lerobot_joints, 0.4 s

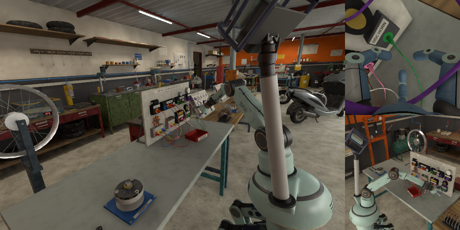R joints 40 41 69 -115 -36 -97, 646 -394 898, 74 -2 -67, -65 -25 -71, 47, tips 0 -32 133, 27 16 133, -27 15 133. Torso joints 142. Base. Camera -142 843 1333, 64 -72 -28, -76 -65 -5
{"j1.pos": 39.6, "j2.pos": 40.8, "j3.pos": 69.2, "j4.pos": -115.0, "j5.pos": -36.0, "j6.pos": -97.2, "grip.pos": 33, "thumb_x.pos": 0.0, "thumb_y.pos": -32.0, "thumb_z.pos": 132.9, "index_x.pos": 27.5, "index_y.pos": 16.0, "index_z.pos": 132.8, "middle_x.pos": -27.2, "middle_y.pos": 15.5, "middle_z.pos": 132.8, "t1.pos": 141.8, "forward.pos": 0.0, "left.pos": 0.0, "turn_left.pos": 0.0}

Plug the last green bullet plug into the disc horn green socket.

{"j1.pos": 46.4, "j2.pos": 31.0, "j3.pos": 85.8, "j4.pos": -107.3, "j5.pos": -39.6, "j6.pos": -110.4, "grip.pos": 34, "thumb_x.pos": 0.0, "thumb_y.pos": -31.8, "thumb_z.pos": 132.4, "index_x.pos": 27.8, "index_y.pos": 15.5, "index_z.pos": 132.5, "middle_x.pos": -27.5, "middle_y.pos": 15.6, "middle_z.pos": 133.1, "t1.pos": 141.8, "forward.pos": 0.0, "left.pos": 0.0, "turn_left.pos": 0.0}
